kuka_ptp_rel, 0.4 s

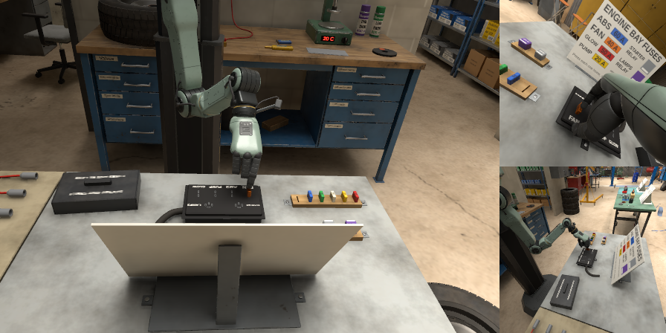R joints -40 7 120 -20 -93 27, 497 278 79, 3 1 -100, 99 10 3, 23, tips 19 26 148, 20 84 150, 8 53 89, -14 48 79. Torso joints 662. Camera 1318 279 665, -83 0 -56, -5 100 7

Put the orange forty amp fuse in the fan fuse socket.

PTP_REL {A1 -1.20, A2 3.16, A3 2.91, A4 -0.94, A5 -5.86, A6 -1.21}
GRIP(26.2)
SET_index({index_x 0.3, index_y -1.9, index_z 0.0})
